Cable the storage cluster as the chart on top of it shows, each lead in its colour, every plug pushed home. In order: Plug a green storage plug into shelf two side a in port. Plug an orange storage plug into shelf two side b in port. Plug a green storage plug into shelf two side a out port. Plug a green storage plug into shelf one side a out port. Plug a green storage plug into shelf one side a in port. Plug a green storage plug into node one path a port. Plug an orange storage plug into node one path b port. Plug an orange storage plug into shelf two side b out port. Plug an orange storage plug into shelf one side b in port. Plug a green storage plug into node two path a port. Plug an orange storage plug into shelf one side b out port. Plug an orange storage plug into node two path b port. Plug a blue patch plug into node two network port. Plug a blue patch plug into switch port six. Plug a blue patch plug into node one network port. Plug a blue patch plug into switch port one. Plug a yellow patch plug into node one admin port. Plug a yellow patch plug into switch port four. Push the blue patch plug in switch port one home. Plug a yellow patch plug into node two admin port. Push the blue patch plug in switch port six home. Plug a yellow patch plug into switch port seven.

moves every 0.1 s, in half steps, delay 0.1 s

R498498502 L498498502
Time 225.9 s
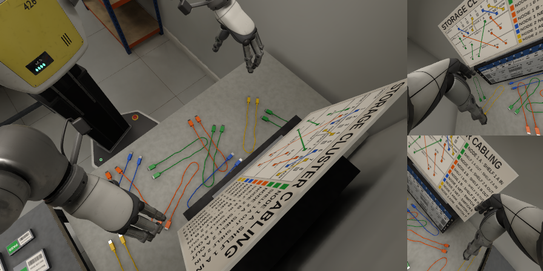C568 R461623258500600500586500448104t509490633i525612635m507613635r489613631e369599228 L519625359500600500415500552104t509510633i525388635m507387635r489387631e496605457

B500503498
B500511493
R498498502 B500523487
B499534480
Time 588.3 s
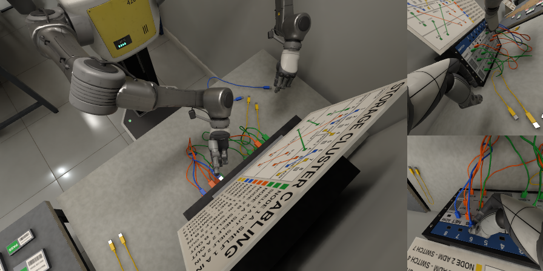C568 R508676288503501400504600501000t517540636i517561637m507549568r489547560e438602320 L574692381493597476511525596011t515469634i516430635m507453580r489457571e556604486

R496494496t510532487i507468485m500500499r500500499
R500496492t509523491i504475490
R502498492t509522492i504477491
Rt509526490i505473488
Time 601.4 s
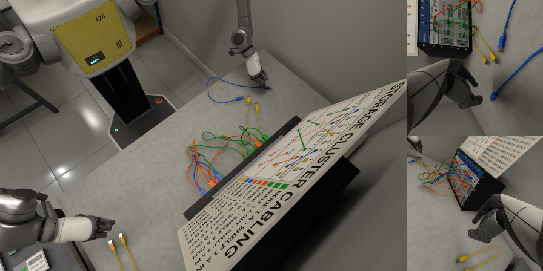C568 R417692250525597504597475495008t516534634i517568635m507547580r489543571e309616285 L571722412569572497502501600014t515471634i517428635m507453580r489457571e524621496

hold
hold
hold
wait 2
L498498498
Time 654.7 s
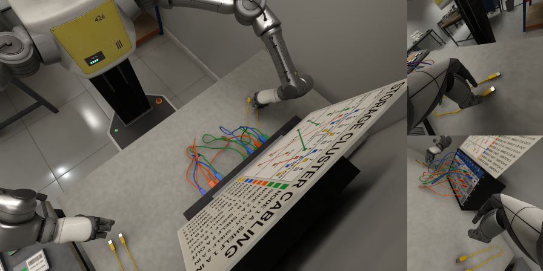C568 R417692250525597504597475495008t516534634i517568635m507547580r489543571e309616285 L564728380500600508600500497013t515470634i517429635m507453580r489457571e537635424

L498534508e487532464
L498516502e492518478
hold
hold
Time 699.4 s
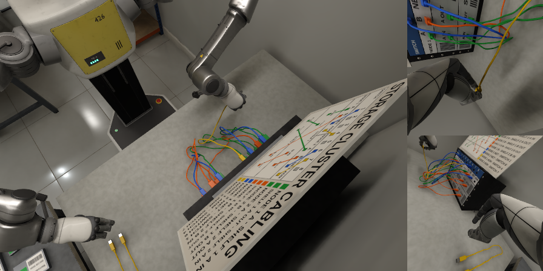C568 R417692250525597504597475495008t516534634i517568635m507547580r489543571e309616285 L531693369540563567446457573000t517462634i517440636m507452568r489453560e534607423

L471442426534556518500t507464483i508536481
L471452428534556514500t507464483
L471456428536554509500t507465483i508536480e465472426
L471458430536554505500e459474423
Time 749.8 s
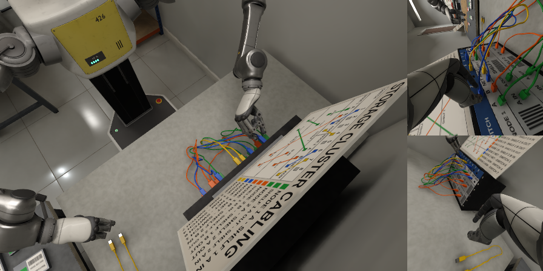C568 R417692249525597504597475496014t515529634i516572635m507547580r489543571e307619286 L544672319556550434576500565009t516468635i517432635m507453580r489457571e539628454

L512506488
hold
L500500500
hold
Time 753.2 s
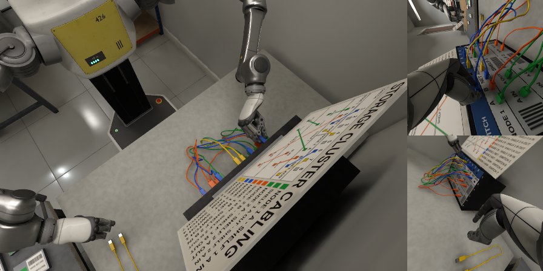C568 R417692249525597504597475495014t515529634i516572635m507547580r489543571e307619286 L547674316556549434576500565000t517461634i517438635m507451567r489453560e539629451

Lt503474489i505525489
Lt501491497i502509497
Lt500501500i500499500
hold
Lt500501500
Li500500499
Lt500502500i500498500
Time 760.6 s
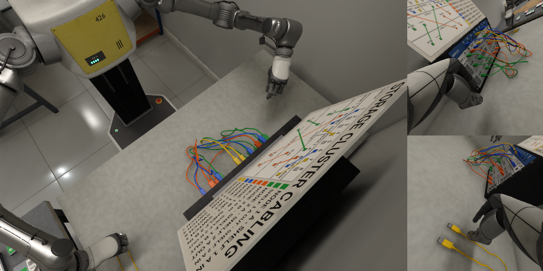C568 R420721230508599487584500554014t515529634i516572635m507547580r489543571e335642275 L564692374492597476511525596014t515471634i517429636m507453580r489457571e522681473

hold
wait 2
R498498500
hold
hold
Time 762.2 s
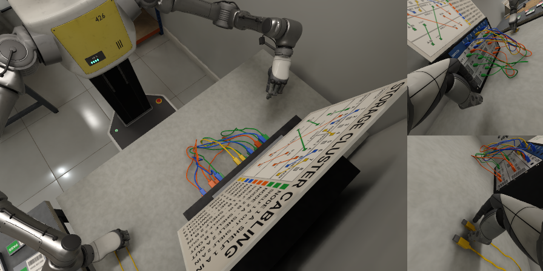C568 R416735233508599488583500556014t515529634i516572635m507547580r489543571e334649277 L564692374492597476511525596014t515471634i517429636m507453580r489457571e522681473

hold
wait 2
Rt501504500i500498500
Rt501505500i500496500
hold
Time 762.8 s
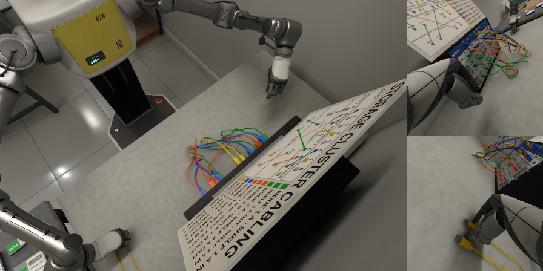C568 R416736233508599487583500556013t515530635i516571635m507547580r489543571e335651277 L564692374492597476511525596014t515471634i517429636m507453580r489457571e522681473

Rt501506500i500495500
Rt501505500i501495500
Rt501505500i501494500
Rt501505500i501493500
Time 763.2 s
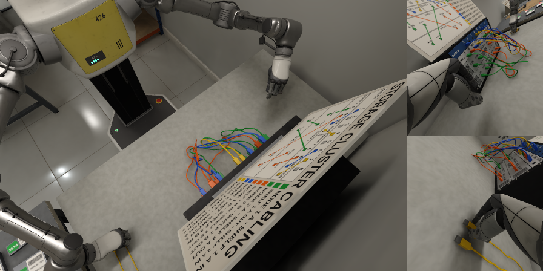C568 R417736234509599488583500556006t516535635i516569636m507547580r489543571e335651277 L564692374492597476511525596014t515471634i517429636m507453580r489457571e522681473

Rt501505500i501492499
Rt501505500i501491499
Rt500501500i501492499
Rt501510496i503485495m500500499r500500499
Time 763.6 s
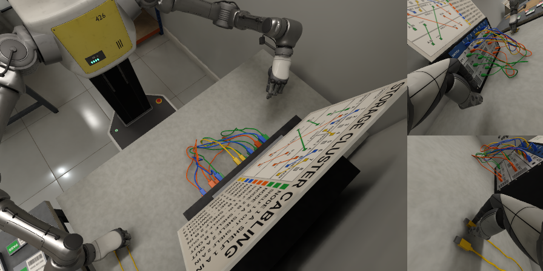C568 R417736234509599488583500556002t517539635i516567637m507547580r489543571e335651277 L564692374492597476511525596014t515471634i517429636m507453580r489457571e522681473

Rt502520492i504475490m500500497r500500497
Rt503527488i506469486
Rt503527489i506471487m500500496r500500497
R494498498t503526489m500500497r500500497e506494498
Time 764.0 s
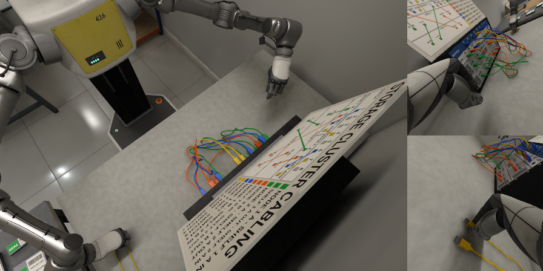C568 R417736234509599488583499556000t517541634i517564636m507547577r489544568e335651277 L564692374492597476511525596014t515471634i517429636m507453580r489457571e522681473

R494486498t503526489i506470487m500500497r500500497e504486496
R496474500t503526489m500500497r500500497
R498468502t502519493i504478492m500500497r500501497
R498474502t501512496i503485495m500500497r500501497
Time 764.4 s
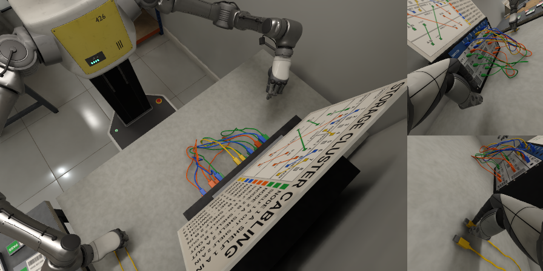C568 R416733233508599488583500556000t517540634i517564636m507547573r489544565e334648276 L564692373492597476511524596014t515471634i517429636m507453580r489457571e522681473

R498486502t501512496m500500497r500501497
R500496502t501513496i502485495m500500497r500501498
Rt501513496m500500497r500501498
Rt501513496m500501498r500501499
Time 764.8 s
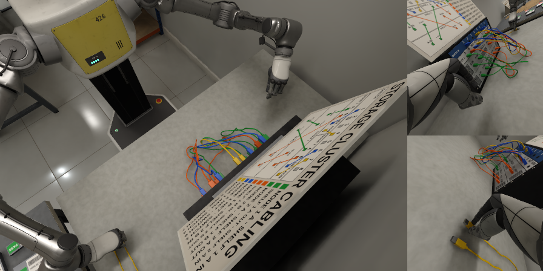C568 R416730233508599487583500556000t517539634i517564636m507547570r489545561e333646276 L564692374492597476511525596014t515471634i517429636m507453580r489457571e522681473

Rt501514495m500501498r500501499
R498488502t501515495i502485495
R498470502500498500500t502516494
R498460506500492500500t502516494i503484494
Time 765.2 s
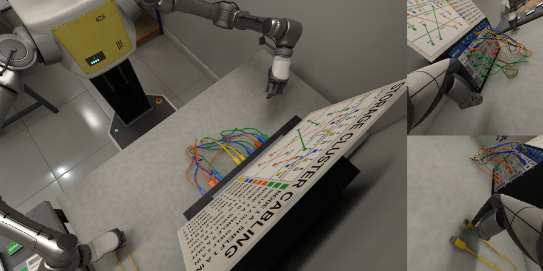C568 R416729233508599487583500556001t517539634i517563636m507548568r489546560e333646276 L564692374492597476511525596014t515471634i517429636m507453580r489457571e522681473

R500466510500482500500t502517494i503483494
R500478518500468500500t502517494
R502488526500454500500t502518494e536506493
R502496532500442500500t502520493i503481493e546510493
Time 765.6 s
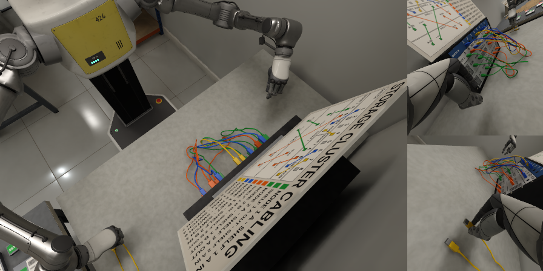C568 R417723236510599489572500570000t517539634i517563636m507548568r489546560e333644276 L564692374492597476511525596014t515471634i517429636m507453580r489457571e522681473

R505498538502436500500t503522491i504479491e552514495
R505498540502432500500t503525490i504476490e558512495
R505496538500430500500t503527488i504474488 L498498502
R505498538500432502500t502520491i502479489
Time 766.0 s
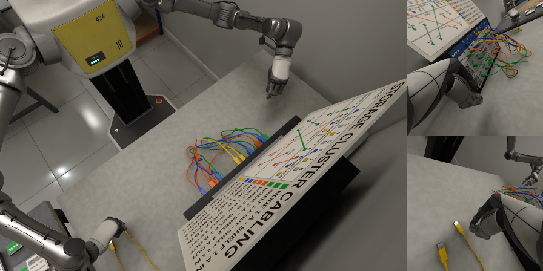C568 R418722244515599495531500595000t518546632i521556634m507548568r489546560e342645275 L564692374492597476511524596014t515471634i517429636m507453580r489457571e522681473

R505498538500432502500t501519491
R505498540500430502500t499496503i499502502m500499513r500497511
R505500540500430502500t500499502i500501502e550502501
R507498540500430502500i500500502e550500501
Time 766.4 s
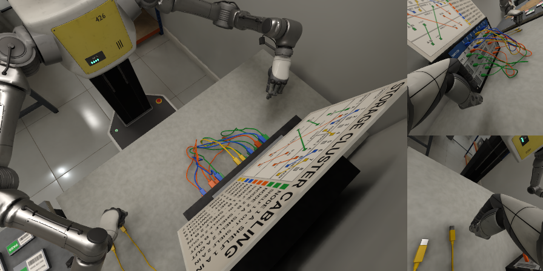C568 R419722252516599503480500598000t518544634i518557635m507547574r489544565e352647274 L564692374492597476511524596014t515471634i517429636m507453580r489457571e522681473

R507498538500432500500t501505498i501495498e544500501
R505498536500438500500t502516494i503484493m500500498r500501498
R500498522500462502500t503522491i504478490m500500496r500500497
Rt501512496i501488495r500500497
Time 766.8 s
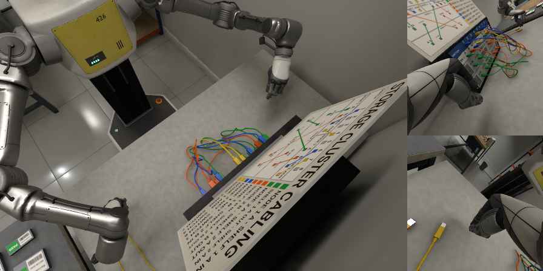C568 R420722260513599510437500578000t518545634i519556635m507547579r489544570e359647274 L564692374492597476511525596014t515471634i517429636m507453580r489457571e522681473

R498500500t501503499i500497499m500500497r500500497
R498498500t501502499m500500497r500500497
R498498498500508500500t500499499i500501500m500500499r500500499
R498498492498520500500t498491500i499508501m500500502r500500502
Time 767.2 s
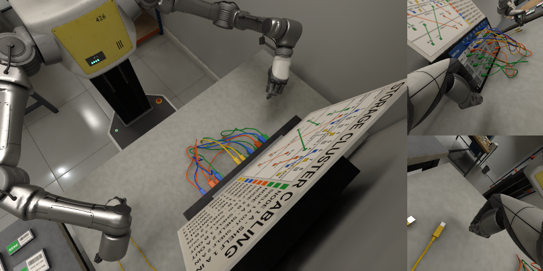C568 R420722260512599510436500577000t518545634i518557636m507547575r489544566e360647274 L564692374492597476511525596014t515471634i517429636m507453580r489457571e522681473

R498498484498536502500t497484500i498515500m500500505r500500505
R498498478498552504500i498514500m500500505r500500505
R498498472498562506500m500500502
R500500470498566508500m500500501e492498500
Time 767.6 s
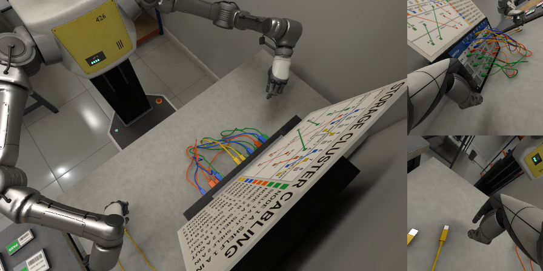C568 R420722256511599505463500593013t515530634i516571636m507547580r489543571e358647274 L564692374492597476511525596014t515471634i517429636m507453580r489457571e522681473

R502498470498568508500e488496500
R502496468498570506500i500501500e482498498
R500498468500570506500e478498500
R500498468502570506500e478498500
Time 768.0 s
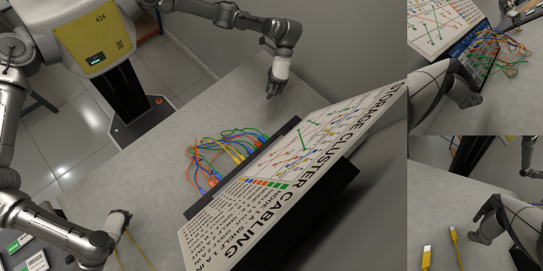C568 R421722248506600499514500599016t515528634i516573636m507547580r489544571e354646274 L564692374492597476511525596014t515471634i517429636m507453580r489457571e522681473

R500498468502566506500e476498502
R498500474502558504500t500501500e478498500
R498498480502544502500
R498498486500530502500
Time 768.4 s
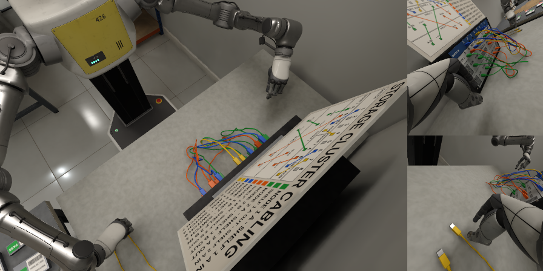C568 R421722242500600500557500582016t515529634i516573636m507547580r489544571e348645274 L564692374492597476511525596014t515471634i517429636m507453580r489457571e522681473

R500498494500516500500
hold
hold
R490516506500506500500
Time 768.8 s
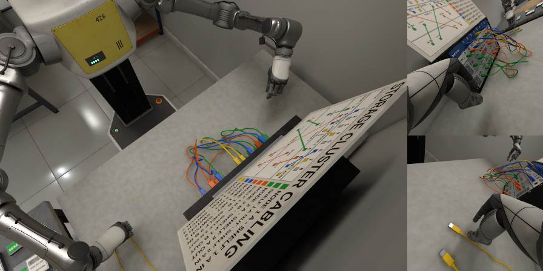C568 R421722241500600500566500576015t515529634i516573636m507547580r489544571e346645274 L564692374492597476511525596014t515471634i517429636m507453580r489457571e522681473

R480534510500512500500
R472550514498516500500
R474554514498518498500
R482548510500512498500
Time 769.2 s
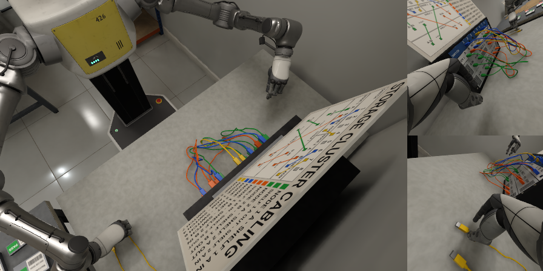C568 R417730243500600500572500569015t515529634i516573636m507547580r489544571e341647275 L564692374492597476511525596014t515471634i517429636m507453580r489457571e522681473

R492534506
R498518502
hold
R498504502
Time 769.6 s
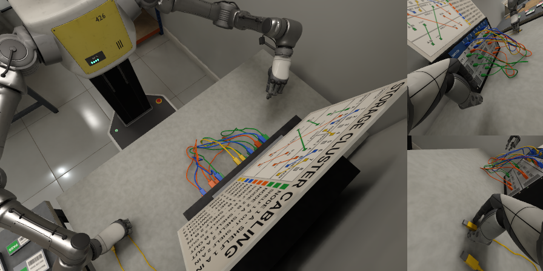C568 R416736243501600500575499566015t515529634i516573635m507547580r489544571e339651276 L564692374492597476511525596014t515471634i517429636m507453580r489457571e522681473

Rt501504499i501496499r500500499
R498504500t502512497i501488497m500500497r500500497
Rt504521494i503479493
R496500500t504522493i504475491m500500496r500500497
R496486500t501517494m500500497r500500497e502488498
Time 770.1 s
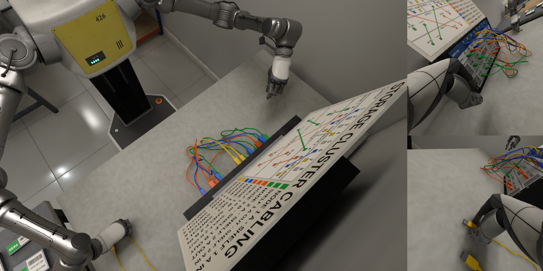C568 R416736243501600500575499566002t517538632i517565633m507547578r489544569e339652276 L564692374492597476511525596014t515471634i517429636m507453580r489457571e522681473

R498474500t501517494i503482493m500500497r500500497e500480498
R498468502t501518493i502482493m500500497r500500497
R498472504t501519493i502481493m500500497r500501497
R500482502t501520493m500500497r500501497
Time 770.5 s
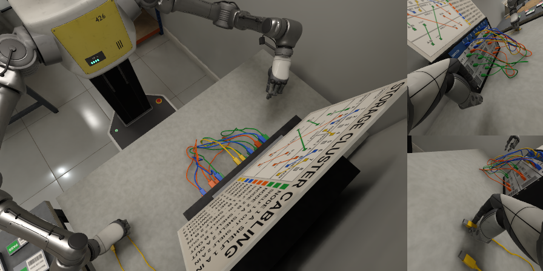C568 R416732243500600500575500566000t517539632i517563633m507548574r489544566e338648276 L564692374492597476511525596014t515471634i517429636m507453580r489457571e522681473

R500492500t502520492i504480492m500500497r500501497
Rt502521492i504479492m500500497r500501497
Rt502521492m500500497
Rt502521492m500501497r500501499
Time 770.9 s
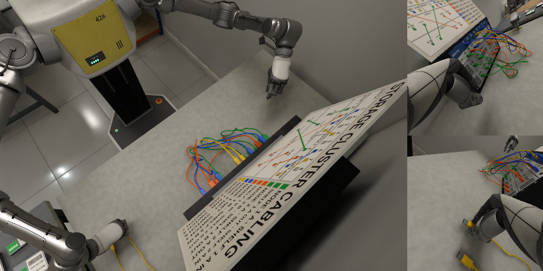C568 R416730243500600500575500566000t517539632i519563634m507548570r489545562e337647276 L564692374492597476511525596014t515471634i517429636m507453580r489457571e522681473

R498494502t502521492i502478491r500501499
R498478502t502521492
R498462502500498500500t502521492i500478490
R500462506500488500500t503520492
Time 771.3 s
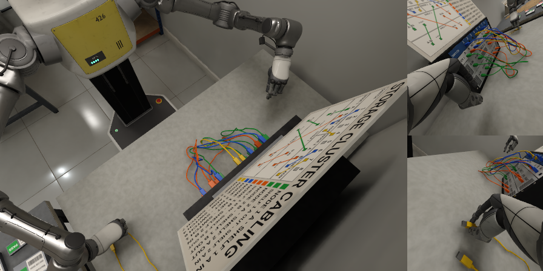C568 R416729243500600500575500566000t517540632i526562635m507549568r489546560e337646276 L564692374492597476511525596014t515471634i517429636m507453580r489457571e522681473

R502474514500474500500
R504488520500456500500
R506496526500442500500e558508493
R506500528500434502500e566506495
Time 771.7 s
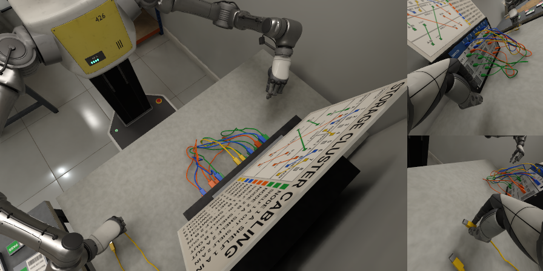C568 R416723246501600500556500583001t517539633i517563634m507549567r489546560e342645275 L564692374492597476511525596014t515471634i517429636m507453580r489457571e522681473

R506500530500430502500e568512497
R506500532500428502500e566512499
R506498532500428500500e562508499
R506500532500428500500e556506501
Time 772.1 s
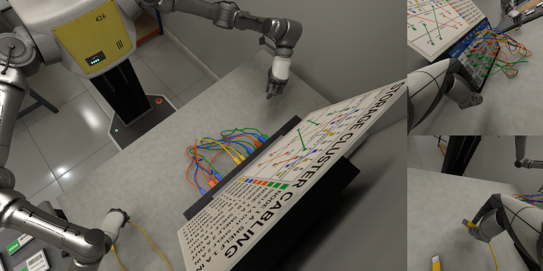C568 R418723252501600500514500599001t517539633i517563634m507549567r489546560e351646274 L564692374492597476511524596014t515471634i517429636m507453580r489457571e522681473

R506500532500428502500e554506503
R506500532500428502500e550504503
R506502530500428502500
R506500530498430502500
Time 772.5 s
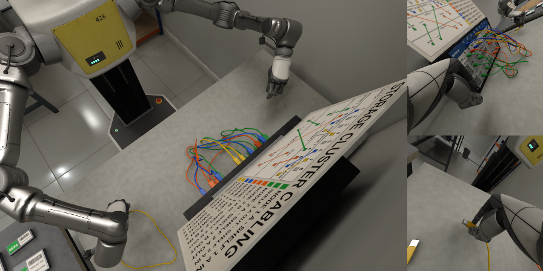C568 R420724258501600500461500592001t517539633i517563634m507549567r489546560e360646274 L564692374492597476511525596014t515471634i517429636m507453580r489457571e522681473

R506502528498436500500e534484502
R504514524500450500500e534484502
R502528516500464502500
R500540508500480502500
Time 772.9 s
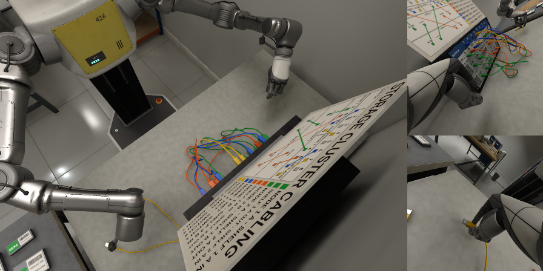C568 R421725264501600500424501565001t517539633i517563634m507549567r489546560e366644275 L564692374492597476511525596014t515471634i517429636m507453580r489457571e522681473

R498542504500492500500
R496538502
R496532500
R498518500
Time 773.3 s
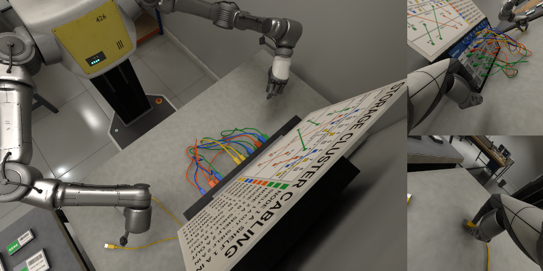C568 R421734265500600500418500557001t517539633i517563634m507549567r489546560e369649276 L564692374492597476511525596014t515471634i517429636m507453580r489457571e522681473

hold
hold
Rt503517494i503484494
Rt501506498i501494498
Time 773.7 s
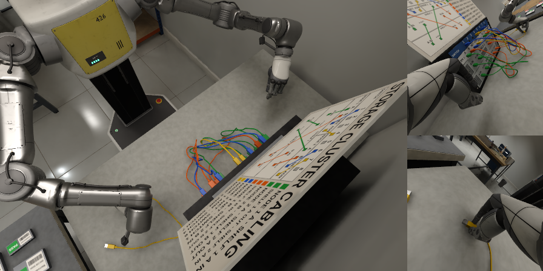C568 R421736265500600500418500557001t517539633i517563634m507549567r489546560e370651276 L564692374492597476511525596014t515471634i517429636m507453580r489457571e522681473

Rt500499500i499500500
Ri499501500
hold
Rt500500499i500501500
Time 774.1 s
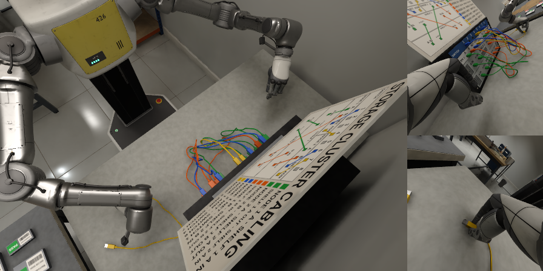C568 R421736265500600500418500557004t516537633i517564635m507549567r489546560e370651276 L564692374492597476511525596014t515471634i517429636m507453580r489457571e522681473

Rt500498500i500504500
Rt499494500i500507500m500499503r500499503
Rt499493501i499509501m500499505r500498506
R496500502i499510501m499499509r500498508
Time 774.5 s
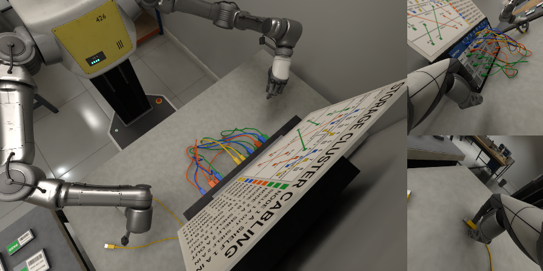C568 R422736265500600500418500557008t516533633i517567634m507548569r489546561e370651276 L564692374492597476511525596014t515471634i517429636m507453580r489457571e522681473

R496496502t499496501i498509501m499499508r500498507
R496480500t499497501m499500504r500499505
R498458500t500500501i500502501m500500504r500500503
R498440500500504498500t501510498i501491498m500500502r500500501
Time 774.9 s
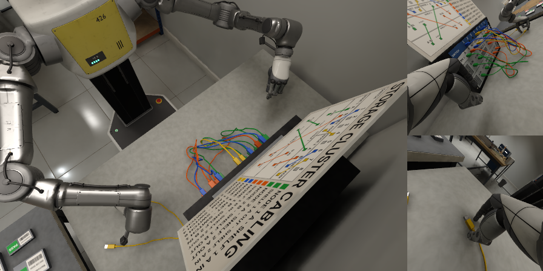C568 R421732265500600500418500557018t515528634i516577635m507547577r489543570e368648276 L564692374492597476511525596014t515471634i517429636m507453580r489457571e522681473

R498436500502510498500t500501500i500499500m500500503r500500501e494462492
R498454502506526496500t500499500i500497500
R498478502508542494500t500504499i501496499m500501500
R498494502510556490500t501516495i502484496m500500497r500500497
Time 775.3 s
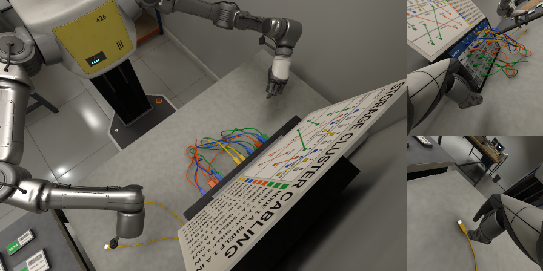C568 R422722265502600501427501568014t515530634i516574635m507547580r489543571e365643274 L564692374492597476511525596014t515471634i517429636m507453580r489457571e522681473

R496498502512564486500t500498500i500499500m500500501r500500501
R496496502510568482500r500500501
R496498504508570482500m500500502e426498501
R496498506506570482500i499503501
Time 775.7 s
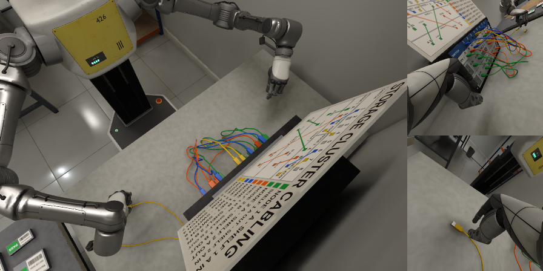C568 R422722266514599504467501594011t516532633i517570635m507547580r489543571e355644274 L564692374492597476511525596014t515471634i517429636m507453580r489457571e522681473

R496498508504570480500
R496500508500570480500
R496500508498570480500e412488515
R498500508496570480500e414478519
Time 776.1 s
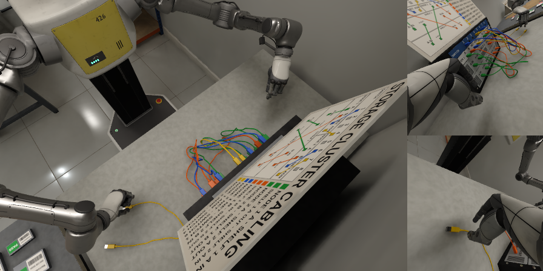C568 R422722267528596492525501597014t515529634i516572635m507547580r489543572e331641276 L564692374492597476511525596014t515471634i517429636m507453580r489457571e522681473

R500500508492570482500e426472519
R500500510492562484500
R500500508490556486500
R500500506490550488500
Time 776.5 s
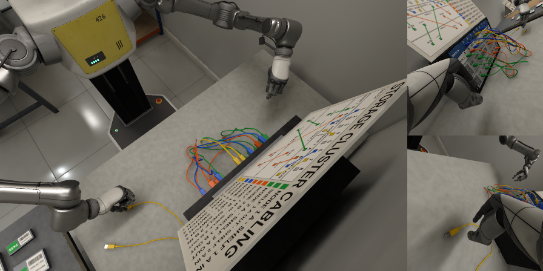C568 R423722267529592475563502578014t515529634i516572635m507547580r489543572e320636279 L564692374492597476511525596014t515471634i517429636m507453580r489457571e522681473

R502498512492540488500
R504498516494532490500
R502500514492532492500e462582525
R502500510490538492500e462606533
